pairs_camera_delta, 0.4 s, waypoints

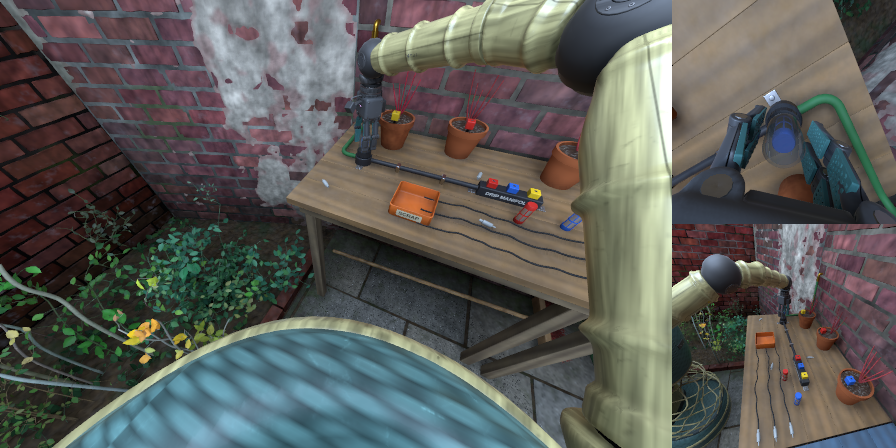R 100 -285 766, 0 65 76, -29 -72 63, 56. Camera 478, 0 -65 -76

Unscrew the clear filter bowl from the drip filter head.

position x=+0 y=+0 z=+0 rotation rx=+0.0 ry=+31.6 rz=+36.3 grip=-40
